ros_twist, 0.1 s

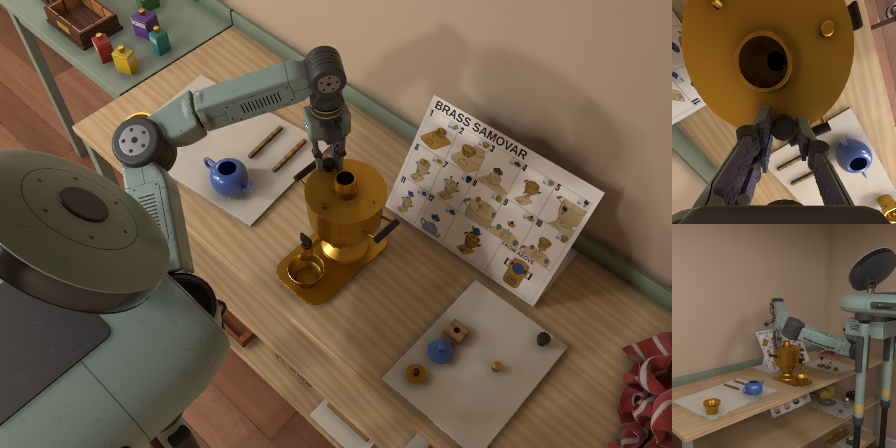R 699 114 236, 0 0 -100, -88 48 0, 25. Base. Camera 30 -544 1311, 42 40 -81, 68 -73 -1

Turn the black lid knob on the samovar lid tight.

twist: {linear: {x: 0.004, y: 0.001, z: -0.001}, angular: {x: 0.00, y: 0.00, z: -2.10}}
gripper: {position: 0.000}
cmd_vel: {linear: {x: 0.000, y: 0.000}, angular: {z: 0.00}}
